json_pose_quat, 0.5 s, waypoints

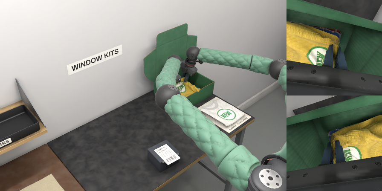R 996 -305 68, 19 9 -98, -98 0 -19, 7. L 995 -179 68, 19 -8 -98, 98 2 19, 7. Base. Camera -202 983 1223, 63 -50 -59, -63 -78 -2
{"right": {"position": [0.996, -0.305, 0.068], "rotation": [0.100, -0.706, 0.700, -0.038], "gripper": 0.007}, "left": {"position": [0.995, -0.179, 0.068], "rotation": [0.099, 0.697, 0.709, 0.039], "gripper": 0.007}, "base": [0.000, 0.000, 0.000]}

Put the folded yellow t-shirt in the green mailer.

{"right": {"position": [0.996, -0.305, 0.069], "rotation": [0.101, -0.707, 0.699, -0.038], "gripper": 0.036}, "left": {"gripper": 0.036}, "base": [0.000, -0.001, 0.001]}
